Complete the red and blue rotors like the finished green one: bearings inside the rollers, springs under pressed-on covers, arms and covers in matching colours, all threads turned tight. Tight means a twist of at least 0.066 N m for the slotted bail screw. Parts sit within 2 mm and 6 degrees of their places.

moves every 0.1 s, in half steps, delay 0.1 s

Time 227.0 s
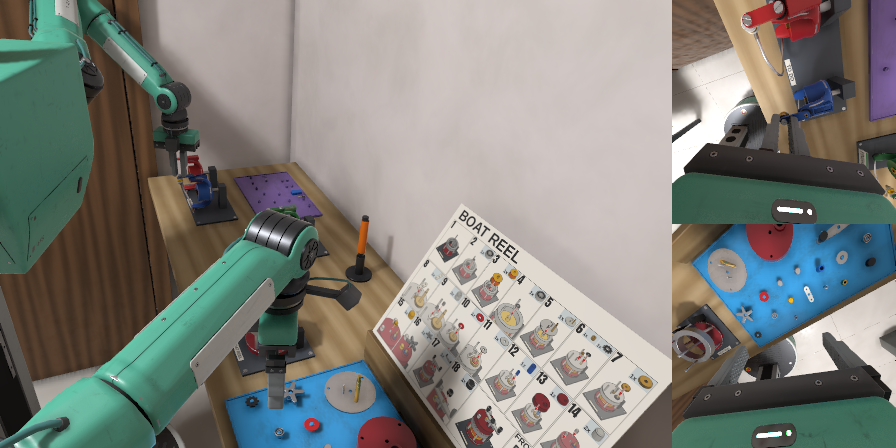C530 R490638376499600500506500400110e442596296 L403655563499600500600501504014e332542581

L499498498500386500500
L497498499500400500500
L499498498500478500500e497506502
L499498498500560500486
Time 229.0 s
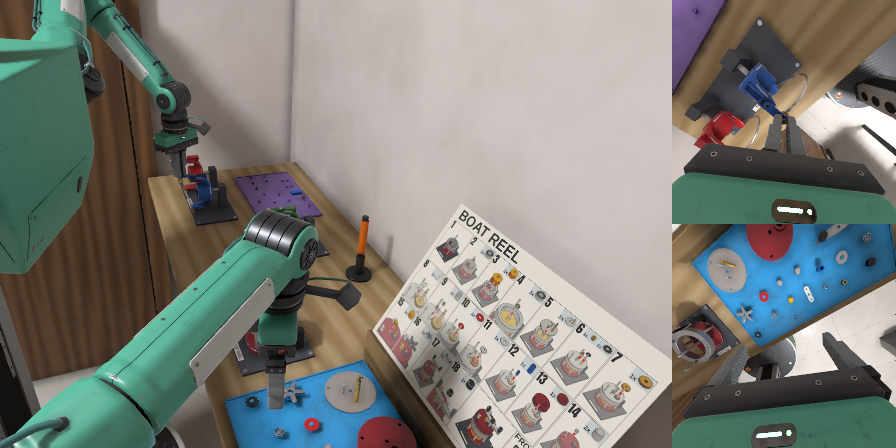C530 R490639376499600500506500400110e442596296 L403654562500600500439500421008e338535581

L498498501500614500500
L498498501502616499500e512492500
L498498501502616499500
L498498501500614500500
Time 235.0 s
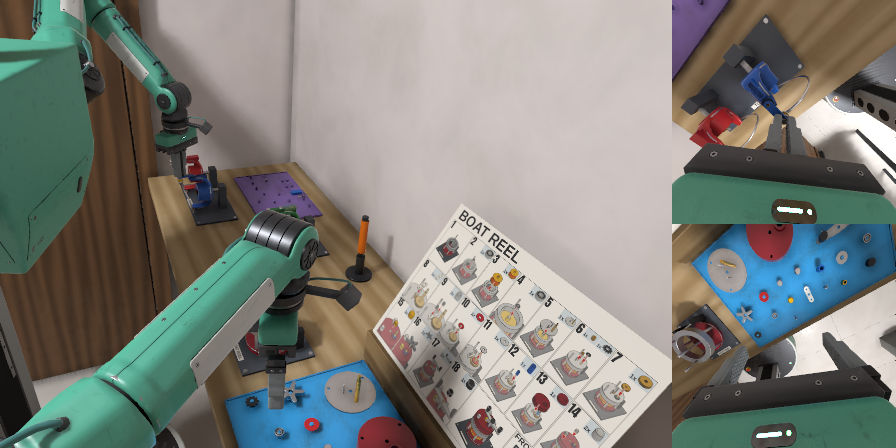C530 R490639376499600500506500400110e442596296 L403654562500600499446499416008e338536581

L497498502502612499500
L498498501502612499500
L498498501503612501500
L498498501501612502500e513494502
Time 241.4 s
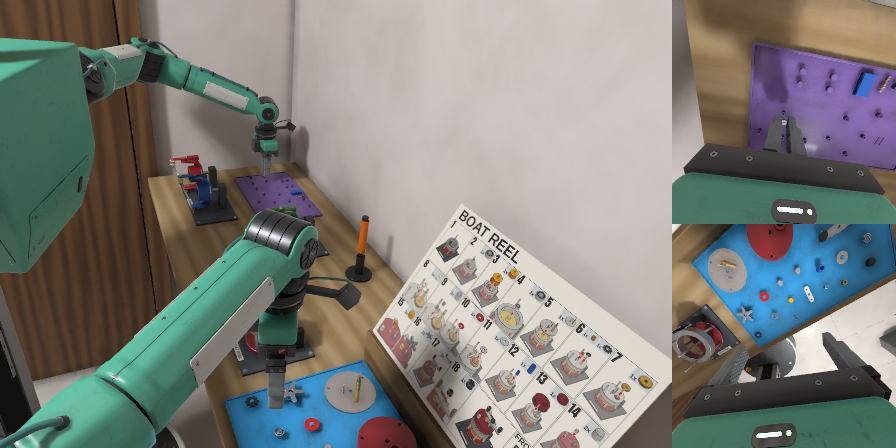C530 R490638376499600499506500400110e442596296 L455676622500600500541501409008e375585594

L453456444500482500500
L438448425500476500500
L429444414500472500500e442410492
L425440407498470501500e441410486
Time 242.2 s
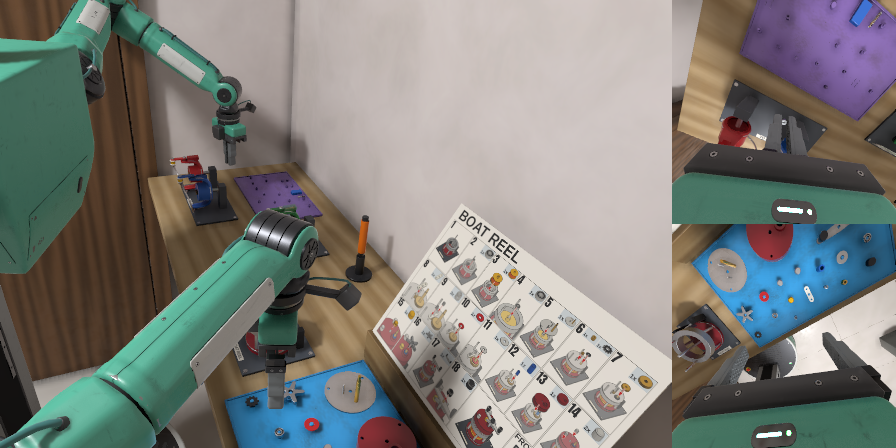C530 R490639376499600500506500400110e442596296 L430655591500600501570500429008e353551590

L429454414498472501500
L429480414500474500500
L432506415500476500500
L449520437498482501500
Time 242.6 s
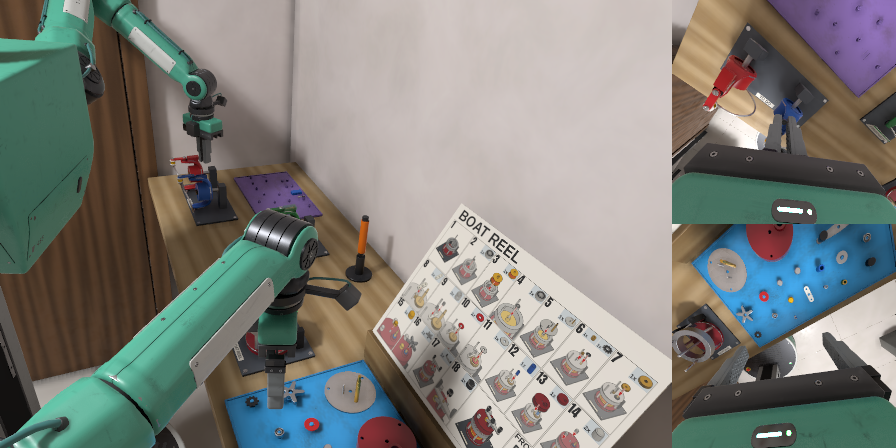C530 R490638376499600500506500400110e442596296 L416649573500600501583501444008e344537583

L469522463498488501500
L486514485
hold
hold
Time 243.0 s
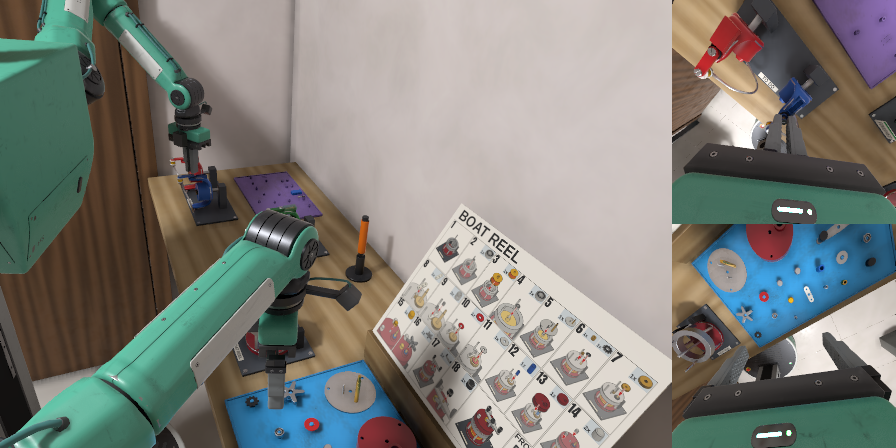C530 R490639376499600500506500400110e442596296 L410652566499600500587501450008e343535582

hold
L497500499
L498504501
L498506501
L497504499
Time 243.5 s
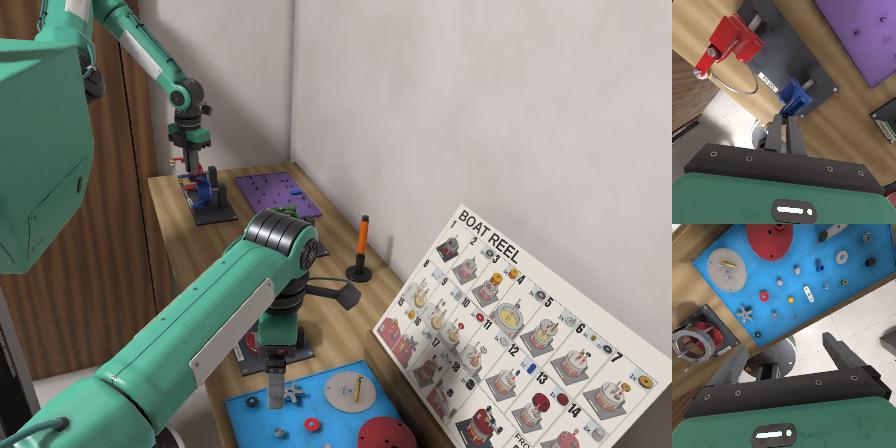C530 R490639376499600500506500400110e442596296 L410653566499600500587501450008e344535583

L497504499
L498506497
hold
L497498499
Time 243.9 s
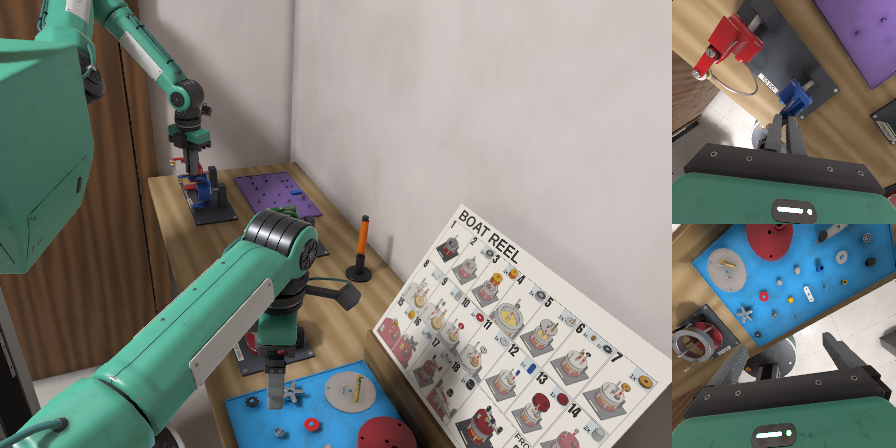C530 R490638375499600500506500400110e442596296 L410653566500600501587501450008e344536583

L498498501
hold
hold
hold
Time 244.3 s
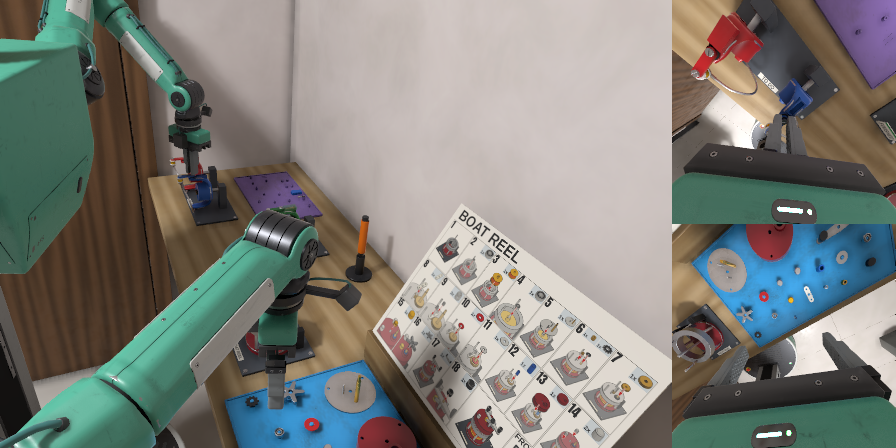C530 R490639376499600500506500400110e442596296 L410654566499600500587500450008e344536583

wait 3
L497500499
L496500498
L496502498
hold
L497502502
L498502501
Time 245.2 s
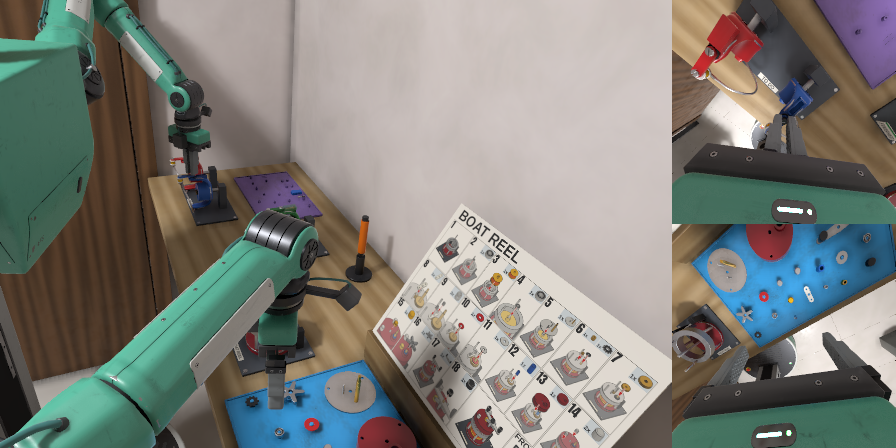C530 R490639376499600500506500400110e442596296 L410654566500600500587500450008e344536583

L499500503
L500500500
L499500498
hold
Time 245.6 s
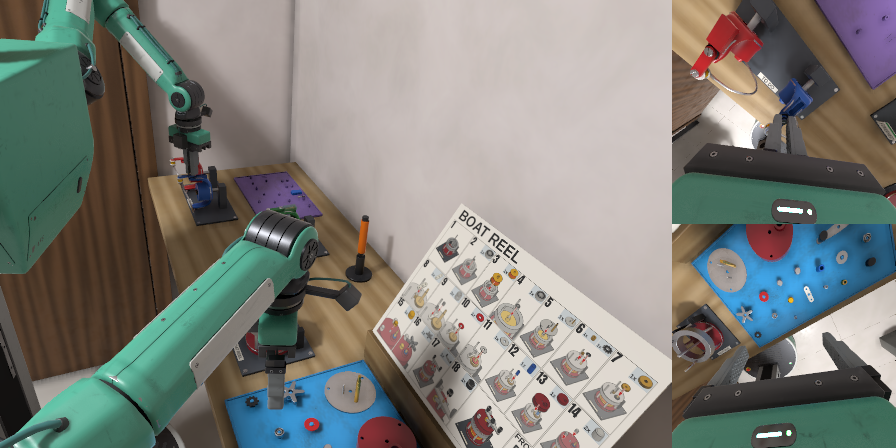C530 R490639376499600500506500400110e442596296 L410654566499600500587501450008e344536583

L496502498
hold
L497500499
L498500501
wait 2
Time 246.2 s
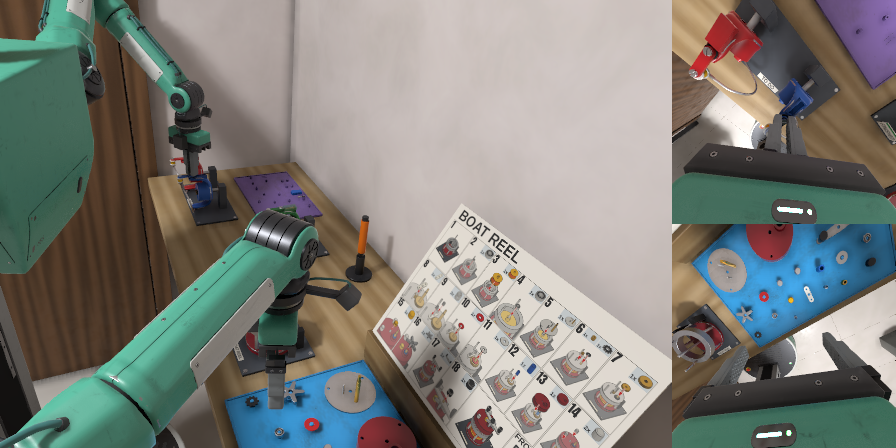C530 R490639376499600500506500400110e442596296 L410654566499600500587500450008e344536583

hold
hold
L497502499
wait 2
L497502499500514500500
L497502499500536500500
L497502499500568500500
L497502499500596500500
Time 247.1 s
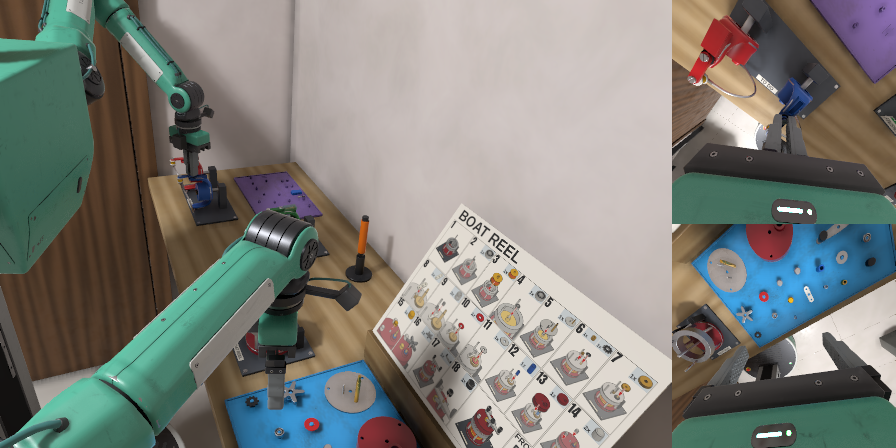C530 R490639376499600500506500400110e442596296 L410654566500600500580500441008e345536583

L497502499500612500500
L497502499500616500500
L497502499500614500500e504502502
L497502499500614500500
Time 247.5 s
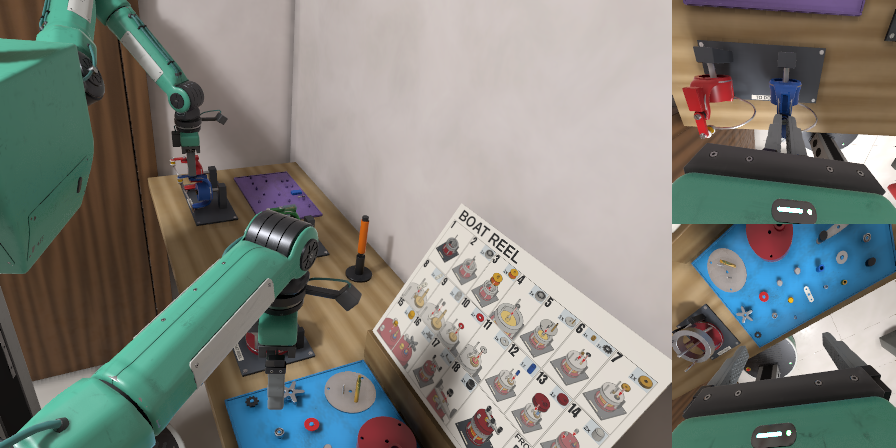C530 R490639376499600500506500400110e442596296 L410654566500600500520500402008e346534583

L497502499500616500500
L498502501501616502500
L498502501501616502500
L498502501500614500500
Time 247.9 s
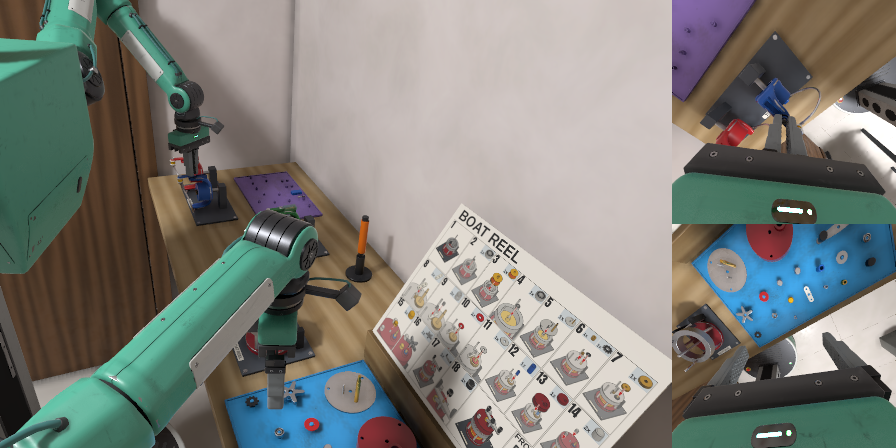C530 R490639376499600500506500400110e442596296 L410654566500600500442500419008e347533583

L498502501500614500500
L498502501500616500500
L498502501500616500500e505500501
L498502501500614500500
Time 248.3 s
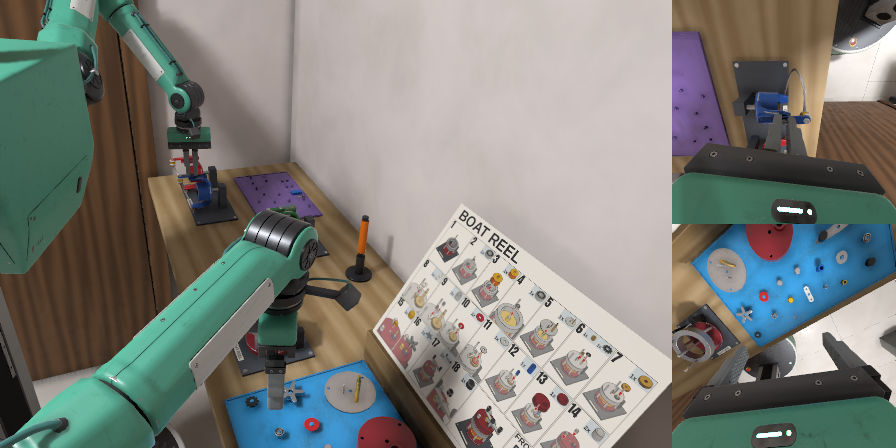C530 R490639375499600500506500400110e442596296 L410654566499600500401499487008e349531582

L498502501500614500500
L498502501500616500500
L498502501499616498500
L498502501499614498500
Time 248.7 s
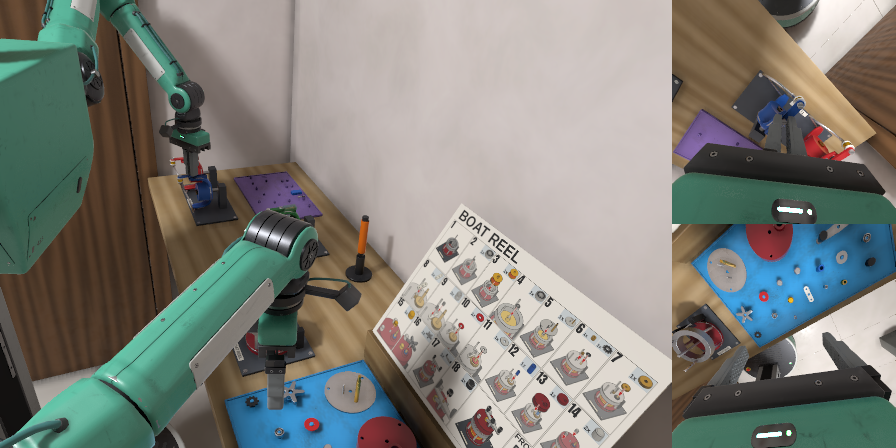C530 R490639375499600500506500400110e442596296 L410654566499600500423499564008e351530582

L498502501500614500500
L498502501500606500510e506502503
L498500501500556500506
L498500501500494500500
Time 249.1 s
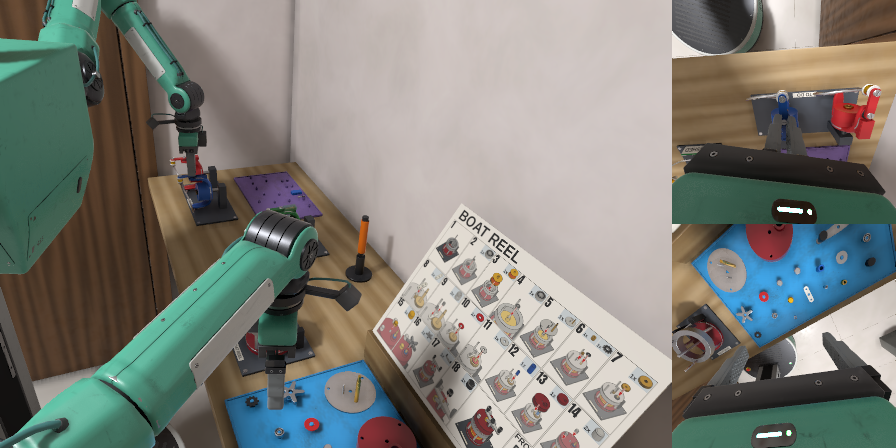C530 R490639375499600500506500400110e442596296 L410654566499600500491500600009e352529582

L499498498502436499500
L498496497502402499500
L498498497500388500500
L497498499500384500500
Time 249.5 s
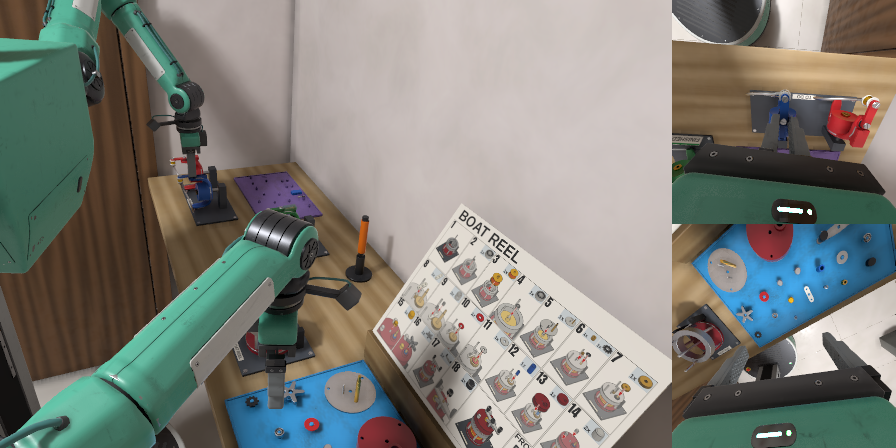C530 R490639376499600500506500400110e442596296 L410655566499600500460500592014e351529582

L497498499502382499500e490512503
L499498498502384499500
L499498498499382498500
L499498498500382500500
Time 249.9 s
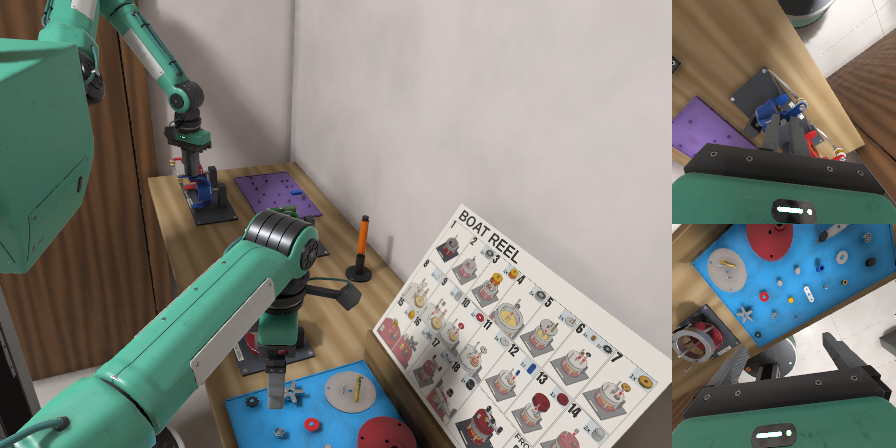C530 R490639376499600500506500400110e442596296 L410655566499600500405499532014e350531582

L497498499500382500500
L497500499500384500500
L497500499500382500500e490512503
L499498498500384500500
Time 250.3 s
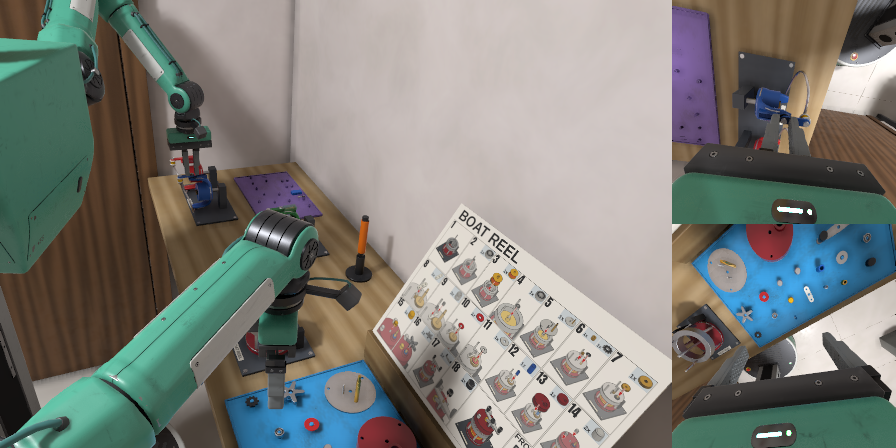C530 R490639376499600500506500400110e442596296 L410655566500600500413500450014e349532582

L499498498502384499500
L497498499502384499500
L499498498500384500500
L499498498500384500500e493512504
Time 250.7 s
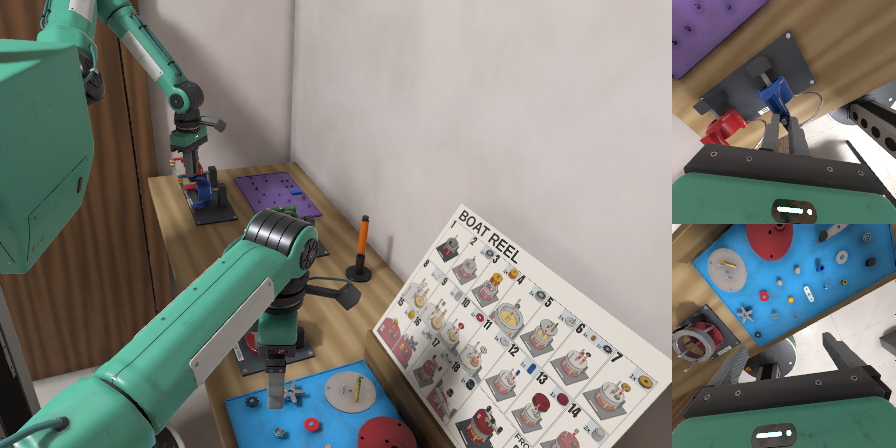C530 R490638376499600500506500400110e442596296 L410655566500600500479500402014e347533583

L497498499500382500500
L497498499500384500500
L497498499500382500500
L499500498500384500500e496512505
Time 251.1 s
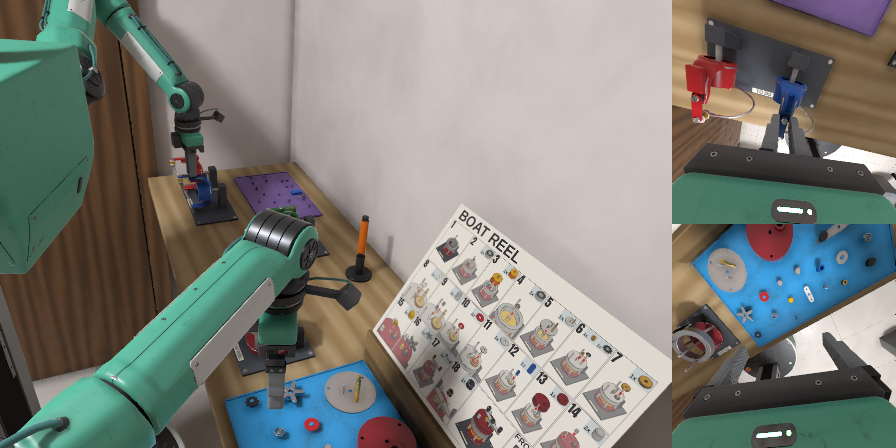C530 R490638376499600500506500400110e442596296 L410655566499600500558500419014e346535583

L499500498502382499500
L499498498502384499500
L497498499500382500500
L497498499499384498500e489512502
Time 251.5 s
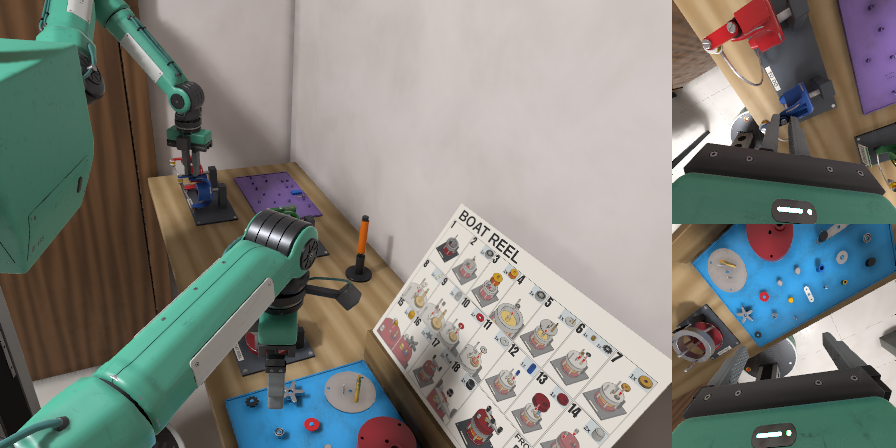C530 R490638376499600500506500400110e442596296 L410655566499600500599501489014e345536583

L497498499502384499500
L499498498502400499500
L499498498500474500500
L499498498500558500486
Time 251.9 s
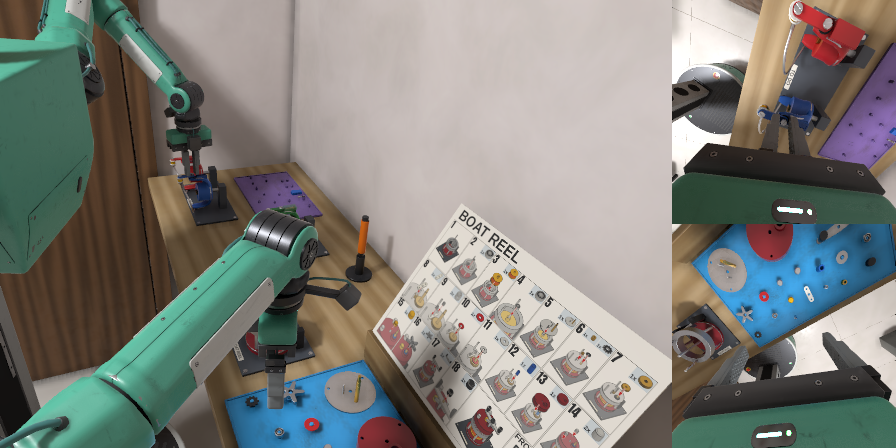C530 R490638376499600500506500400110e442596296 L410655566499600500577500564014e343538584

L497498499500602500500
L497498499500610500500
L497498499500612500500e504498500
L497498499500612500500
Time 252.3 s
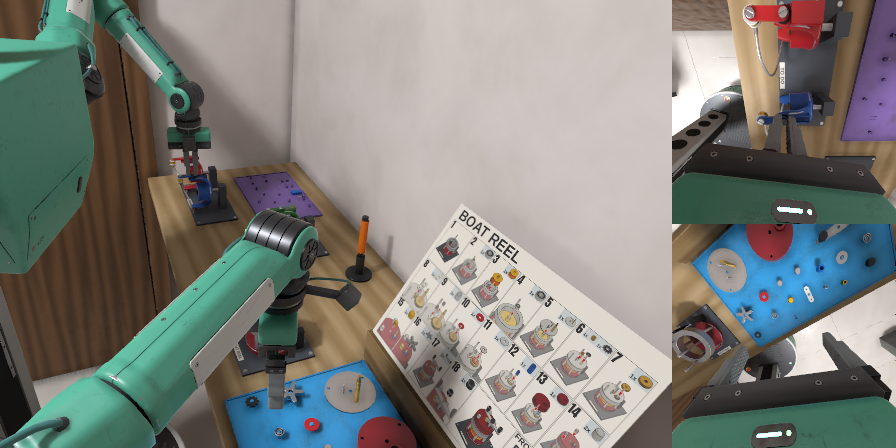C530 R490639376499600500506500400110e442596296 L410655566500600500599500514008e344536583

L497498499500610500500
L497498499500610500500
L497498499500612500500
L497498499501612502500e505500501
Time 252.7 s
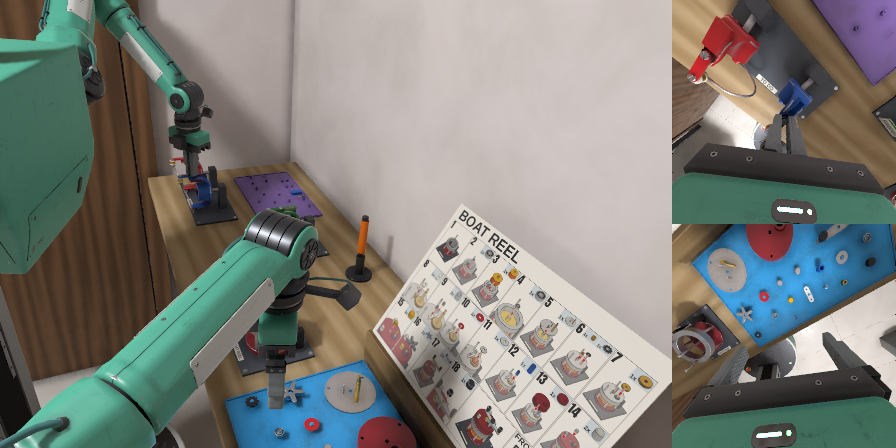C530 R490639376499600500506500400110e442596296 L410655566500600500579500438008e345535583

L497498499501612502500
L497498499501612502500
L497498499500610500500
L497498499500612500500
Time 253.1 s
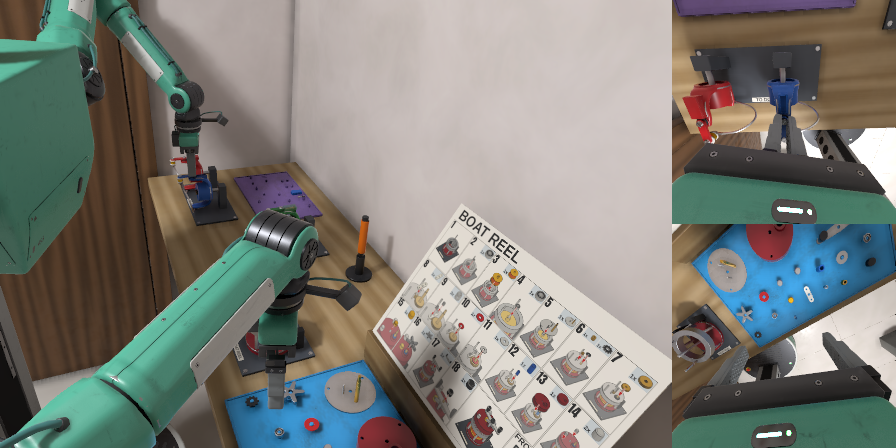C530 R490638376499600500506500400110e442596296 L410655566500600500511500401008e346534583

L496498500500612500500
L496498500500610500500
L496498500501612502500e504500502
L496498500501610502500
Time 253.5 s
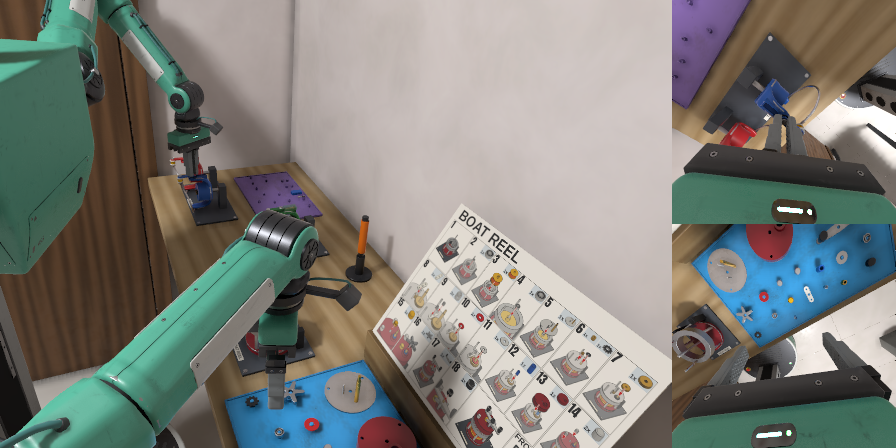C530 R490639376499600500506500400110e442596296 L410655566500600499436500423008e348532582

L497498499500612500500
L498498501500612500500
L498498501502610499500
L498498501502612499500
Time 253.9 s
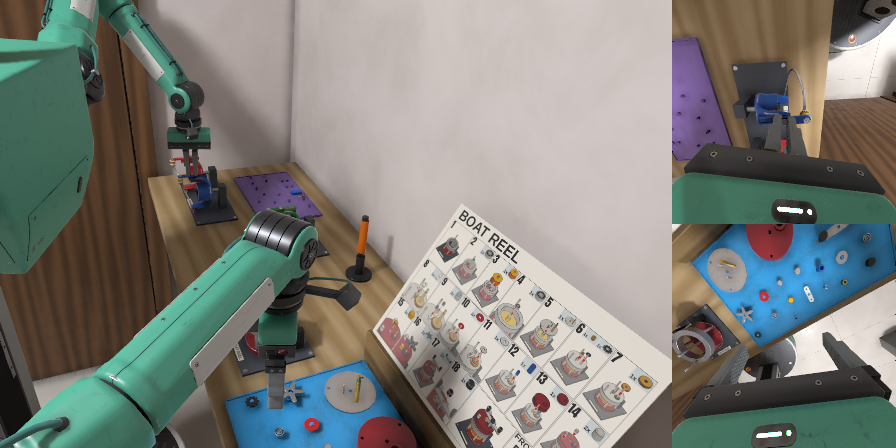C530 R490638376499600500506500400110e442596296 L410655566499600499400499492008e349532582

L498498501500612500500
L498498501500612500500
L498498501500612500500e503500501
L498498501500610500500
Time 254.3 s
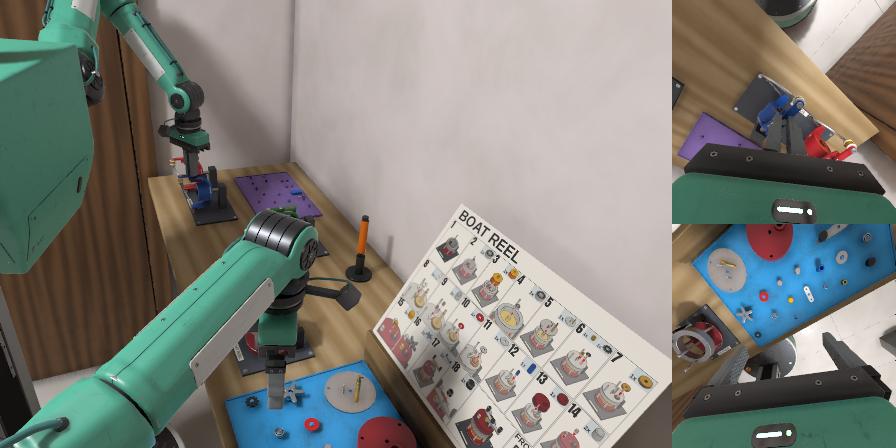C530 R490639376499600500506500400110e442596296 L410655566499600500425500566008e351530582

L498498501500610500500
L498498501500604500500
L498498501502566499500
L498498501502526499500
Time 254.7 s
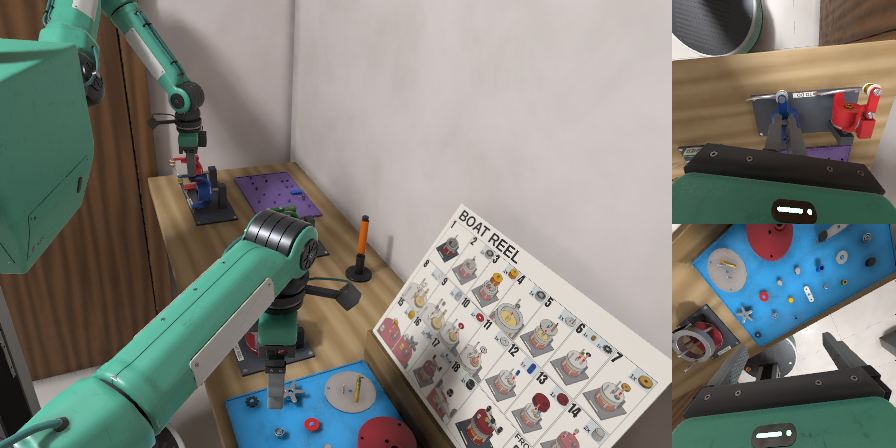C530 R490639376499600500506500400110e442596296 L410655566499600500492500600008e352529582

hold
L499498498500500500500
L500498500500492500510
L500498500499454498506
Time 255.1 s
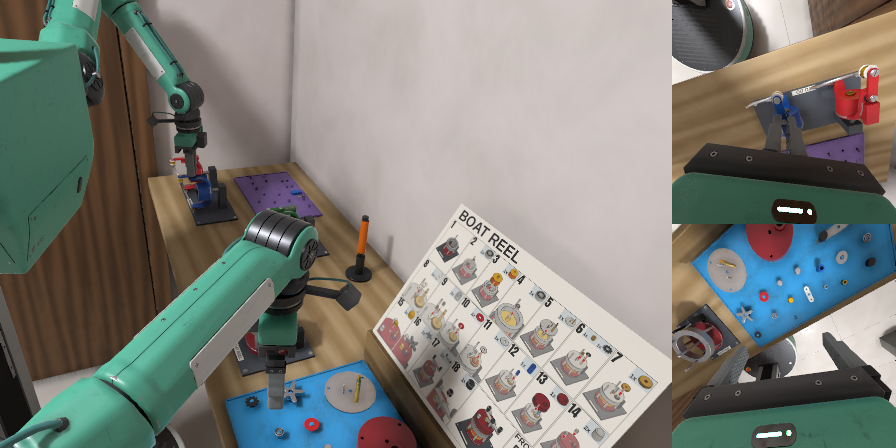C530 R490639376499600500506500400110e442596296 L410655566499600500504500600008e352529582

L498498501499414498500
L496498498500392500500
L496498498500388500500e493512504
L499498498502386499500
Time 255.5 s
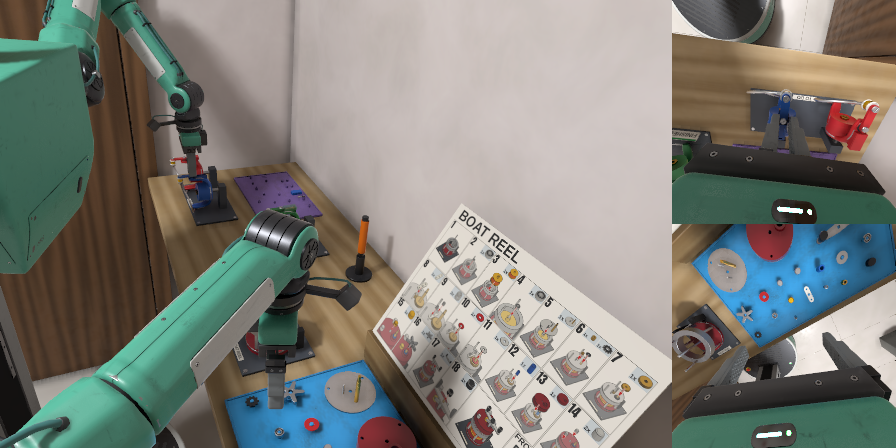C530 R490639376499600500506500400110e442596296 L410655566500600500455500589014e351529582

L499498498502388499500
L498500497500388500500
L497500499500388500500
L497498499500386500500
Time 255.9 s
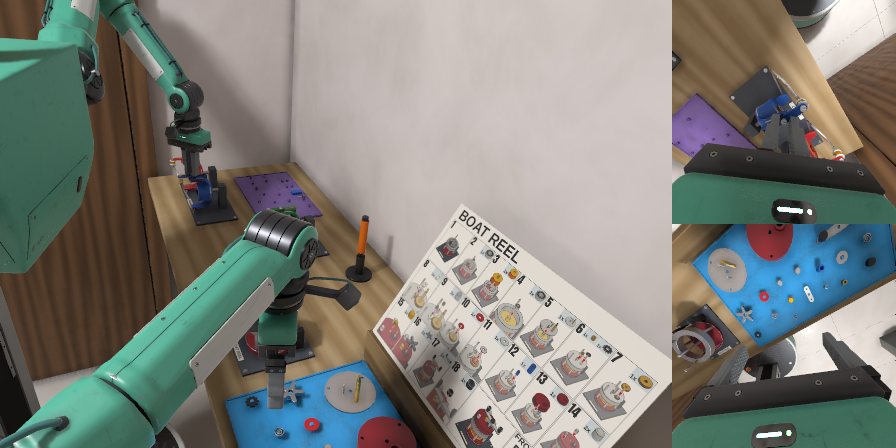C530 R490639376499600500506500400110e442596296 L410655566500600500404500529014e350531582

L497498499500384500500e490512503
L499498498500386500500
L499498498500386500500
L497498499500388500500
